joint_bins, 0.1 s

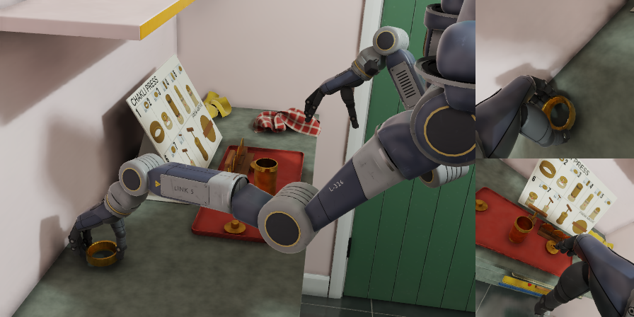R joints 96 18 -47 129 41 -107 -22, 326 -369 1001, 0 0 -100, 100 0 0, 96, tips 15 -12 123, 21 106 124, 4 106 125, -13 107 122, -28 104 102. L joints -9 48 -1 37 -6 -49 10, 700 106 830, 0 1 -100, -100 4 0, 61, tips 16 -10 124, 21 -85 126, 4 -85 125, -12 -80 122, -28 -81 109. Torso joints 638. Base. Camera 141 925 1511, 28 -85 -44, -94 -33 3

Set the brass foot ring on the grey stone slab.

128 128 128 128 128 128 128 255 128 128 128 128 128 128 128 128 128 128 128 128 128 128 128 128 129 128 134 128 122 127 121 128 128 128 128 128 128 128 128 128 128 128 128 128 128 128 128 128 128 128
